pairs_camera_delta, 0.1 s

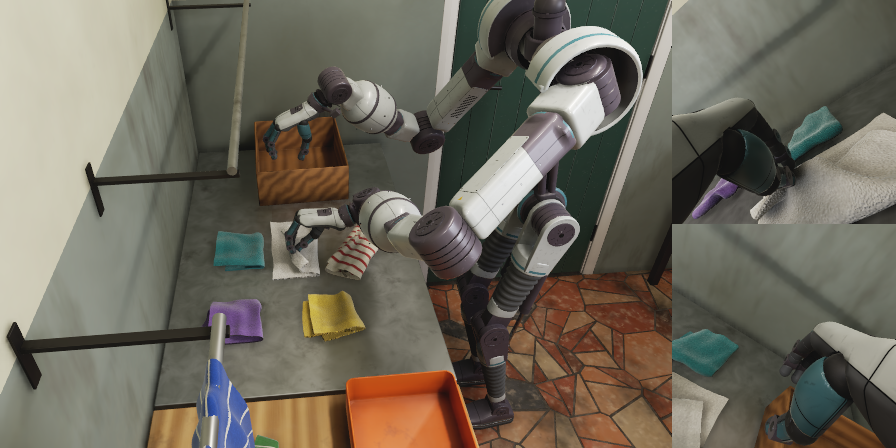R -146 -213 1758, -14 79 59, -99 -5 -15, 61, tips 21 17 153, 30 98 154, 6 98 155. L -116 62 1672, -50 73 46, 86 34 38, 0, tips 22 -48 154, 30 -67 156, 6 -63 156. Base. Camera 1913, -1 -80 -60

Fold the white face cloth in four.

R: position x=+0 y=+0 z=+0 grip=-1 thumb thumb_x=+0 thumb_y=+0 thumb_z=+0 index index_x=+0 index_y=-1 index_z=+0 middle middle_x=+0 middle_y=-1 middle_z=+0 | L: position x=-1 y=+1 z=+0 rotation rx=-0.1 ry=-0.2 rz=+0.3 thumb thumb_x=+0 thumb_y=-15 thumb_z=-4 index index_x=-1 index_y=+9 index_z=-3 middle middle_x=+0 middle_y=+5 middle_z=-3 | base forward=+0 left=+0 turn_left=+0.0
